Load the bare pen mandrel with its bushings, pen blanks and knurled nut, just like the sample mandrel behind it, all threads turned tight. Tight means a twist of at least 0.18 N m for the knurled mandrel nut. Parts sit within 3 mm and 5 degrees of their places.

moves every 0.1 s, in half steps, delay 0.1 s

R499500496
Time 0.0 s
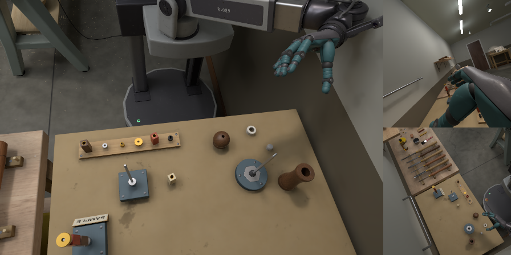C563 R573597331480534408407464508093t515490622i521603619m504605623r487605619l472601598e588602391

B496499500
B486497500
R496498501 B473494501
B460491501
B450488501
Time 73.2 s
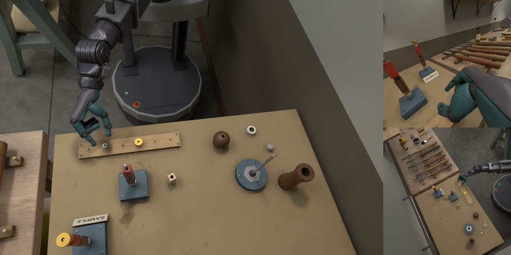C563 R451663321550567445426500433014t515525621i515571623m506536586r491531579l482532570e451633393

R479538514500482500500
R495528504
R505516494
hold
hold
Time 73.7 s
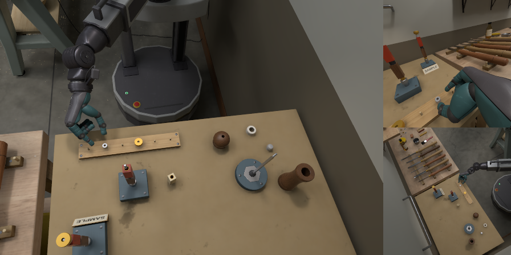C563 R447672325557567452436500424014t515525621i515571623m506536586r491531579l482532570e443640395

R502500499500498500500
hold
hold
R503504495
R506508492
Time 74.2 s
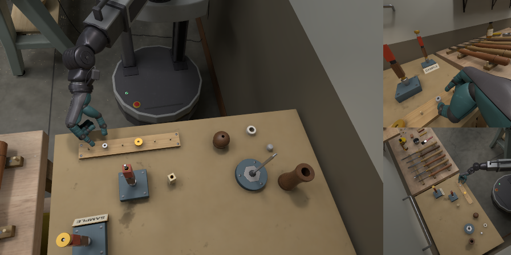C563 R447672325558567453436500423014t515525621i515571623m506536586r491531579l482532570e443640395

R511514488
R515518487
R517518487
R513514488
R508510491
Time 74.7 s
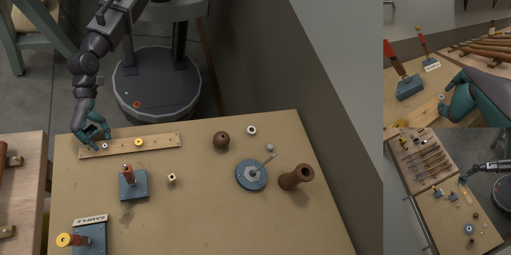C563 R450676322558567453436500423014t515525621i515571623m506536586r491531579l482532570e445643393

R505508494
R503504497
hold
hold
Ri500498500
Rt500504501i500495500
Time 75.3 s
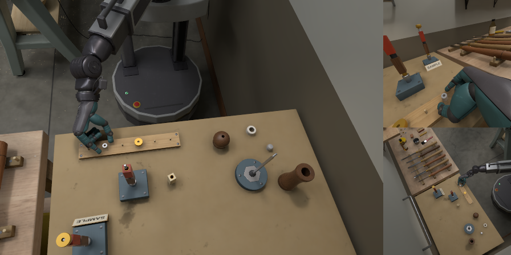C563 R451677321558567453436500423014t515525621i515571623m506536586r491531579l482532570e446645392

hold
Rt500504500i500495499
Rt499505500i500495500
Rt499505500
Ri500499500
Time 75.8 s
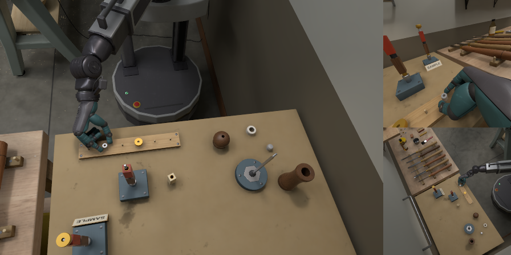C563 R451677321558567453436500423005t515530622i516564622m506536586r491531579l482532570e446645392

Rt500505500i500499500
Rt501505499i501496499
Rt501505500
Rt500501499i500499500
Rt500505498i500496499m500499499r500500498l501500499
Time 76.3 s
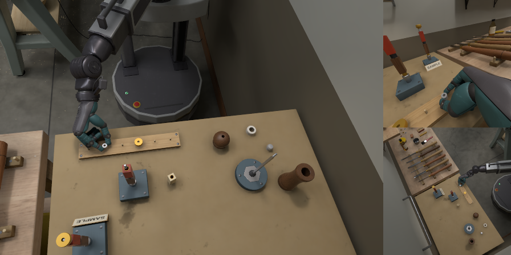C563 R451677321558567453436500423000t515535623i516561622m506536586r491531579l482532570e446645392

Rt501509496i501492498m500498496r500499496l501499496
Rl502499496
Rm500498496r500499496l502499496
R502494499m500498496r500499496l502500496
R501484498m500498496r500499496l501499496
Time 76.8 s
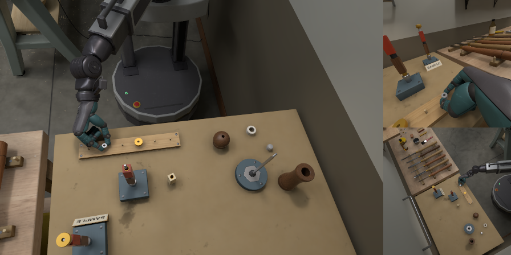C563 R451677321558567453436500423000t515536621i516561622m506534582r492530575l483531566e446645392

R499470498m500499496r500499496l501499496
R501458498m500499496r500499496l500499496
R505442494500498500500m500499496r500499496
R509426489500496500500m500499496r500499496l500500498
R511412482500494500500m500499496r500499496l500501498
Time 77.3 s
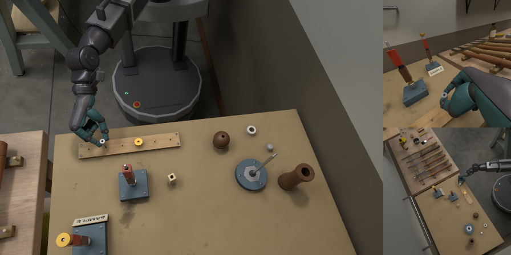C563 R452666320558567453437500422000t515536621i516561622m507532576r492529569l483530560e446637391

R515404479500492500500
R515402479500492500500m500500497r500500496
R517400478500492500500
R521404473499492498500
R528412462499492498500m500501497r500500497l501500500
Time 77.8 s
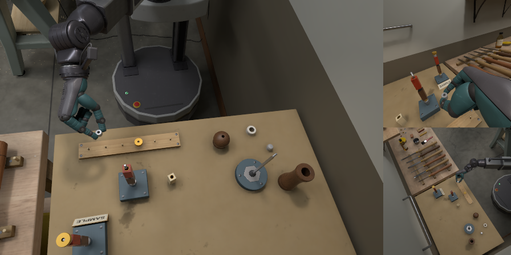C563 R456640315561567458442501418000t515536621i516561622m507532572r492528566l483531557e447615385

R541424448500492500500
R550442437500492500500
R555466432498492501500
R553490434499492498500
R546504445
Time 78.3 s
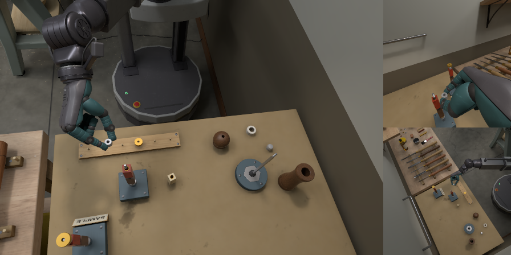C563 R468625300563567462448500414000t515536621i516561622m507533570r492528565l483531556e453600370

R535506456500498500500
R523506470498498501500
R513504481
R506502492
hold
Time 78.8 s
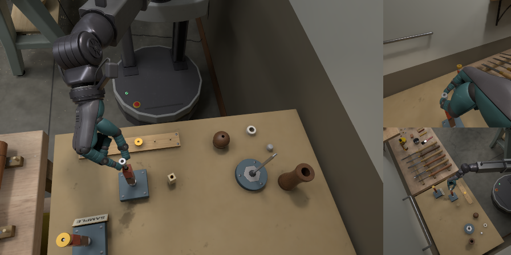C563 R475626292565567463450500413000t515536621i516561622m507533570r492528565l483531556e458601360

hold
R500500500
R500502500
R501506502
R502508501
R502508499
R499510498
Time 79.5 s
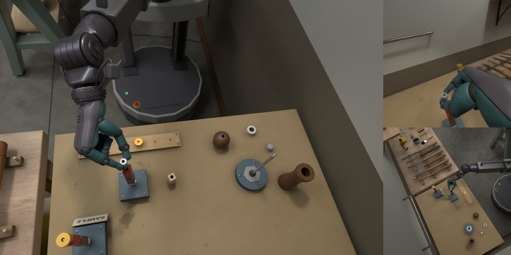C563 R475627292565567463450500413000t515536621i516561622m507533570r492528565l483531556e459602360

R499510498
R500508500
R500508500
R499508498
R499508498
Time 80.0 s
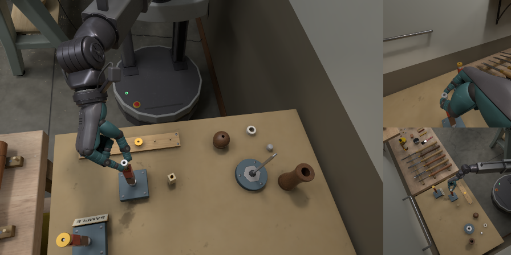C563 R475629292565567463450500413000t515536621i516561622m507533570r492528565l483531556e459604360

R500510500
R500510500
R500510500
R499510498
R499510498
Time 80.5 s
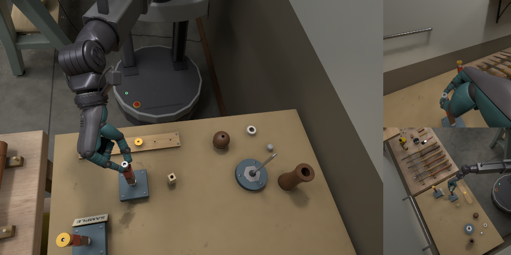C563 R475632292565567463450500413000t515536621i516561622m507533570r492528565l483531556e459606360

R500508500t501507498i501492498
R500510500
R499500498
hold
hold
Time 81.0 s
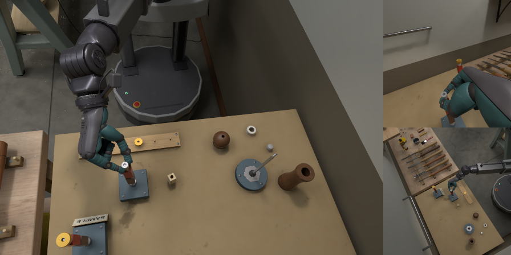C563 R475633292565567463450500413000t516536622i516561622m507533570r492528565l483531556e459607360

hold
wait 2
R502498499t501506498i501494499
Rt500502499i500498499r500500499
R500498500t500499500i500501500m500500501r500499500l501500500
R498496501m500500501r499500500l499500500
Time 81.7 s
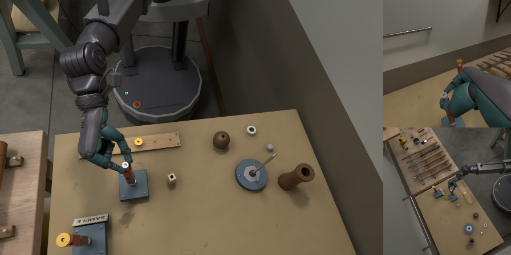C563 R475633292565567463450500413000t515535622i516561622m507533570r492528565l484531556e459607360

R496494501t500499500m499500500r500500499l499500500
R493492504t500499500i500501500m500500499l500500501
R486486508l501500500
R478478511
R473472514t500497500i499503500m500500503r500500503l500500504
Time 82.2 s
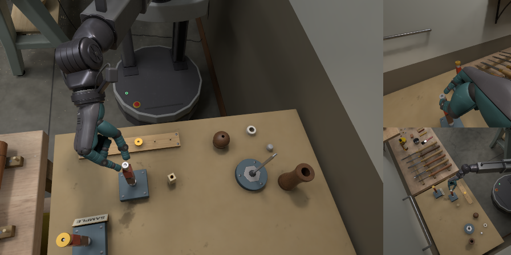C563 R473630293565567463450500413000t515534622i516563622m507533570r492528565l483531556e458605361

R471472515t500495500i499504501m500499508r499502509l500500509
R477478513m500500510l500500507
R485484506m500502508r499501505l499501509
R492492502t500498500m500502506r500501503
Rr500501503l500501505
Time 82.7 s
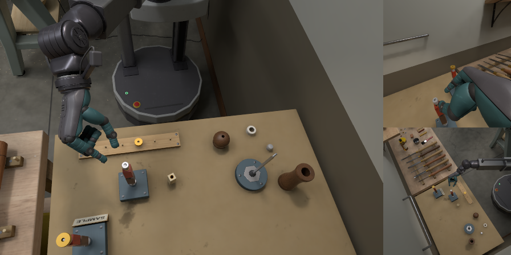C563 R467624297565567463450500413006t515529622i515567623m507533580r492530574l482531565e452600364

Rm500501503r500501503
Rm499502505r500501503l500501502
Rl500501502
Rl500501502
Rt500499500i500502500
Rt500491502i501511500m500506511
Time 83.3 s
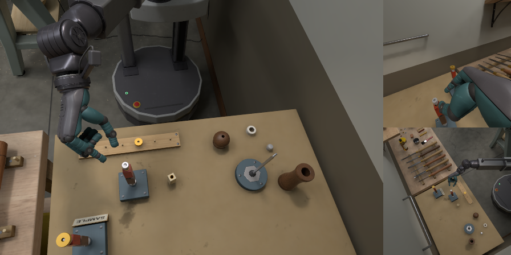C563 R467624297565567463450500413008t515528622i515567623m506536587r492531578l482532570e452599364

Rt500478503i503523500m499520527
Rt500468501i506530497m498550535
Rt501470499i505527496m500558526
Ri506516496m502545511
Rt500491498m502528501
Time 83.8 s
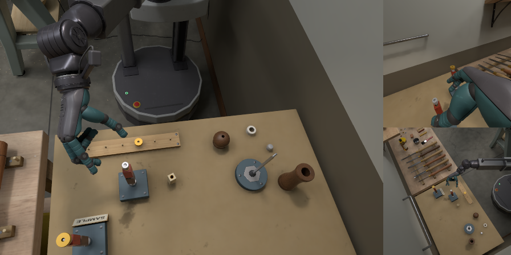C563 R467624297565567463450500413082t515495624i520599620m505587624r492531578l482532570e452599364

Rt500497499
Ri501501500
R502500499501498502500t500503499i500498501m500495499
R504500499501498504500t500507500i500494502m500490499
R504498499503494510500t500510500i500491503m500489500
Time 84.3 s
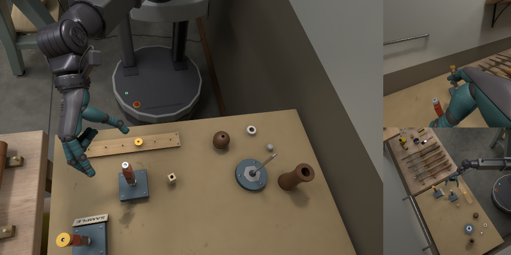C563 R467624297564568464451500413093t515492622i524603619m506602623r492531578l482532570e452599364

R506498498505490515500t500511500i500491502m500490500
R508498498504484522500t500511500i500493502m500490500
R512496497505480525500t500511500i500492502m500489500
R512496497507480529500t500511500i500491501m500489500
R513496496507480531500i500489501m500489500
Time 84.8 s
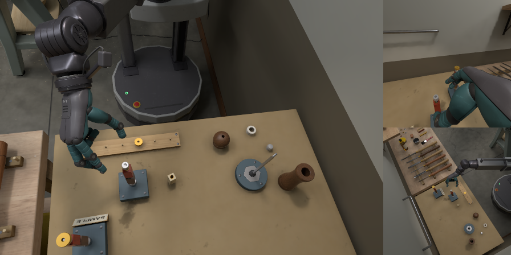C563 R469624297555579475463496407065t515508622i524590623m506585623r492531578l482532570e454595361

R514496498507478531500t500506500i500489500m500489500
R514498498507478531500t500505500i500490500m500495500
R512498499507480529500t500505500i500492500m500496500
R514498498505480530500t500506500i500498500
R514498498505478530500t500506500i500497500
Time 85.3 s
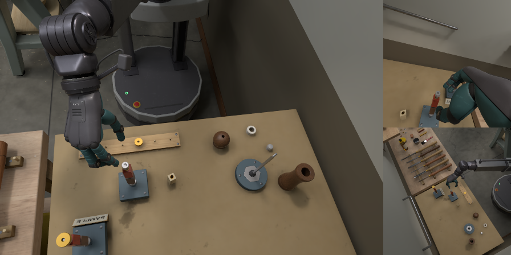C563 R472624297534593489483494402042t515518622i523575623m506574623r492531578l482532570e459588355

R514500498507478531500t501511498i499490499m500492498r500500498l501500499
R513500496507480529500t500497500i500498500m500499500r499500500l500500501
R514502498506480527500t499498500m500501500
R510502499505484525500t500504499i501500500m500501500r499500500l500500501
R510502499504486522500t500501500i500502500m500502500
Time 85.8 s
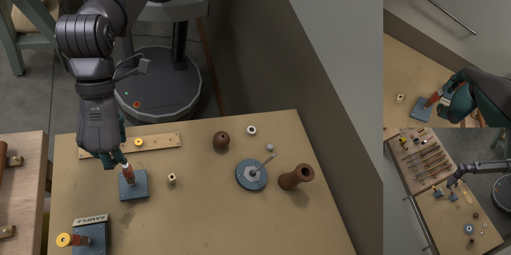C563 R474624297509600498503498400036t515521622i523572623m506571623r491531579l482532571e467583350

R508506500504490513500t500501500i500501500r500500499
R504512499502496506500
R501512498
hold
hold
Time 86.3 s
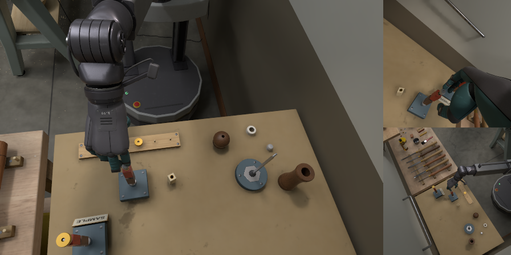C563 R476626297500600500509500400034t515523622i523572623m506572623r491531578l482532570e471584348

hold
R500504500
R500508500
R500510500
R500512500
R500512500
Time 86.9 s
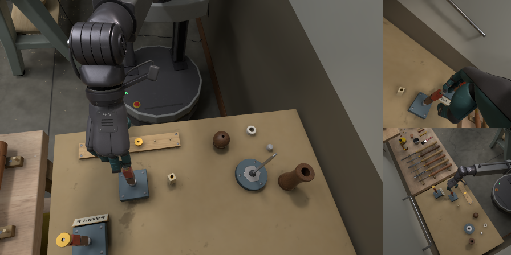C563 R476628297500600500509500400034t515523622i523573623m506572623r491531578l482532570e471585348

R500512500
R500512500
R499514498
R499516498
R499516498
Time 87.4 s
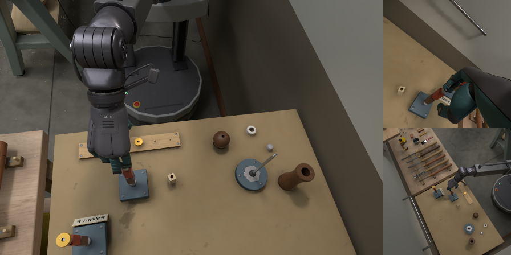C563 R476630297501600499509499400034t515523622i523573623m506572622r491531578l482532570e471587349

R500520500m501501501
R499524498504500501500
R499520498
R500520500
R500524500m500501502
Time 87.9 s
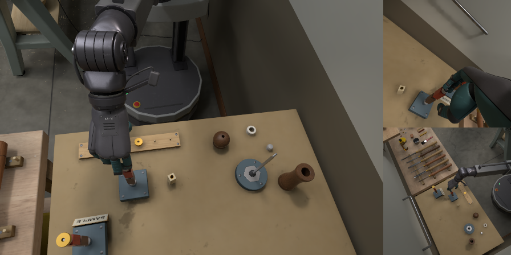C563 R476632297500600499509499400035t515523622i524573623m507572622r491531578l482532570e471589349

R499528498i500499500
R501530498
R499530498
hold
Ri500500499
hold
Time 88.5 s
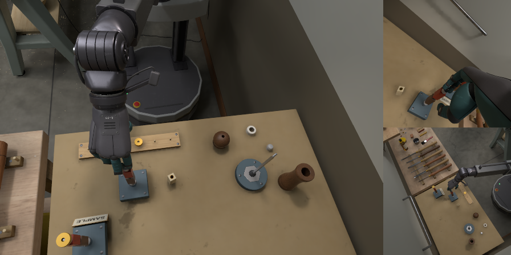C563 R476632297500600497509497400034t515523622i524572623m506571622r491531578l482532570e472590349

R500524500m500503503
R500514500
R501492502m500504503
R499462504i500501501m500504503
R499466519504498499500
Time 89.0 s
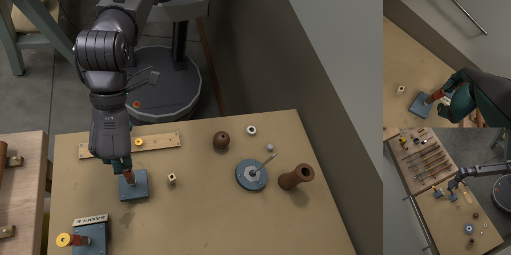C563 R476632297500600499509499400034t515523622i524572622m506572624r491531578l482532570e472589349

R502510543m501500500
R502562558m500498498
R501586558500498500500
R499594554
R501598554502498499500
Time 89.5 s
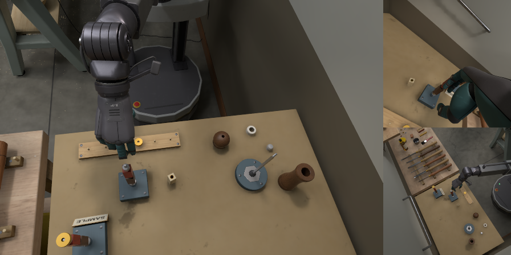C563 R476638308500600500510500400035t515523622i524573623m506573624r491531578l482532570e472595360

R503594551502498499500
R502590548500498500500
R502580541501498502500
R501566531
R499550519
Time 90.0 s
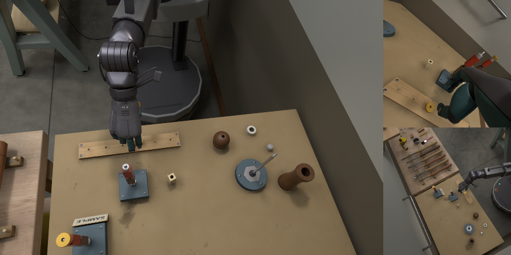C563 R477662322500600500512500401035t515523622i524573623m506573623r491531578l482532570e472616374

R498534509
R501520502
hold
hold
hold
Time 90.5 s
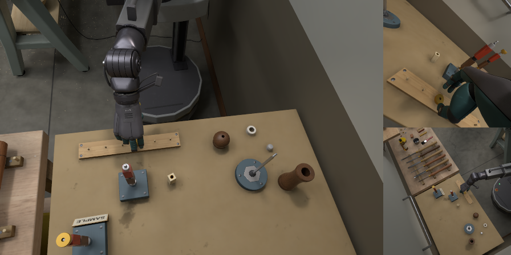C563 R477670325500600501512501401035t515523622i524573623m506573623r491531578l482532570e472623376

R499508498
R498516499
R498524499499498498500
R499528498
R499524498
R499516498
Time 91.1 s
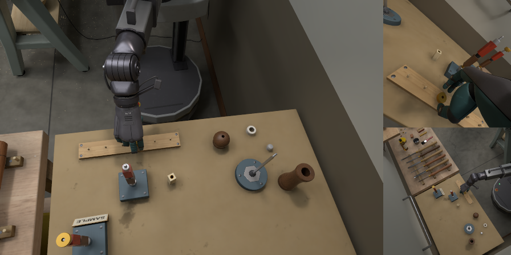C563 R477675324501600500513500401035t515523622i524573623m506573623r491531578l482532570e471626376

R500508500
hold
hold
hold
Rt500503500i500495500m500496500
Rt500504500i500494500m500494500
